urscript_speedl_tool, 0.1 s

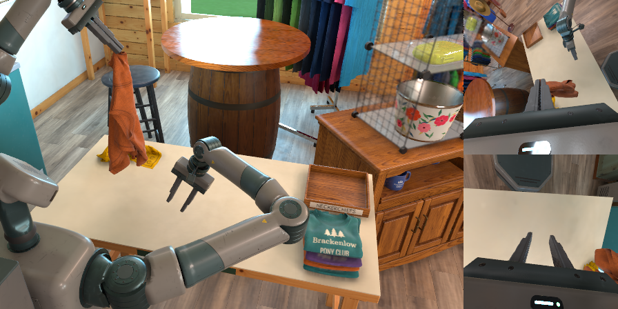R -164 934 1113, -41 91 10, -83 -42 37, 46. L -344 458 1282, 59 79 16, -35 43 -83, 3. Base. Camera 1045, 1 55 83, 100 -2 0

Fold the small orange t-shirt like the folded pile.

speedl(in_tool([0.000, 0.000, 0.000, 0.00, 0.00, 0.00]), a=5) # right
rq_move(163) # right
speedl(in_tool([0.000, 0.000, 0.000, 0.00, 0.00, 0.00]), a=5) # left
rq_move(253) # left
set_base([0.000, 0.000, 0.00])
